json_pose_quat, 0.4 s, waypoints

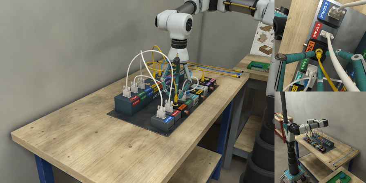R 391 39 93, 0 0 -100, 99 -14 0, 34, tips 0 -23 200, 20 11 199, -20 12 200. Base. Camera -16 906 532, 52 -75 -41, -82 -57 0
{"arm": {"position": [0.391, 0.039, 0.093], "rotation": [0.002, 0.756, 0.654, 0.001], "gripper": 0.034, "thumb": [0.000, -0.023, 0.200], "index": [0.020, 0.011, 0.199], "middle": [-0.020, 0.012, 0.200]}, "base": [0.000, 0.000, 0.000]}

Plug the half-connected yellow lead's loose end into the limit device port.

{"arm": {"position": [0.388, 0.039, 0.093], "rotation": [0.001, 0.757, 0.654, 0.001], "gripper": 0.016, "thumb": [0.000, -0.012, 0.200], "index": [0.011, 0.006, 0.199], "middle": [-0.011, 0.007, 0.200]}}
